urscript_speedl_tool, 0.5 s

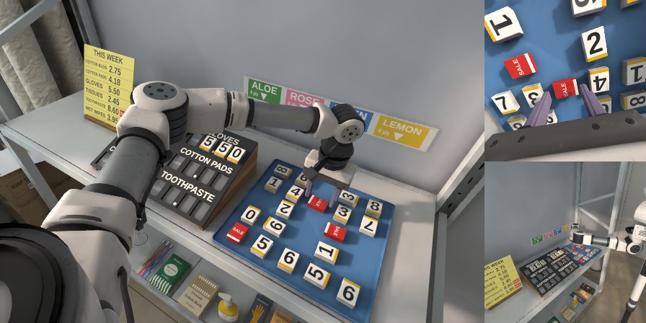R 216 525 471, -1 100 0, -84 0 55, 54. Base. Camera 567, 2 66 75, 100 -2 0

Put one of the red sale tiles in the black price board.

speedl(in_tool([-0.003, 0.002, 0.030, 0.00, 0.00, 0.02]), a=5)
rq_move(162)
set_base([0.000, 0.000, 0.000])
